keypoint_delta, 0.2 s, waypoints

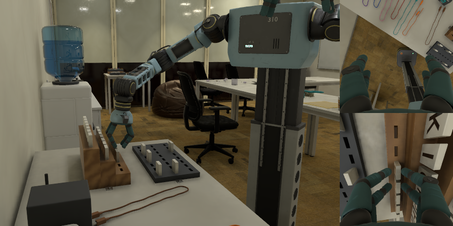R -195 354 1114, -12 99 -4, -94 -13 -33, 18, tips 19 -17 131, 19 17 131, -19 18 131, -19 -18 131. L 279 -93 698, 0 100 0, -77 0 64, 112, tips 19 66 131, 19 -66 131, -19 -66 131, -19 66 131. Base. Camera 468, 0 20 98, 100 -1 0

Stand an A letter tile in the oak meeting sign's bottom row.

R545496583505500503496499500t500499501i500501500m500500500r500500500 L500500500500500500500500500 B500500500
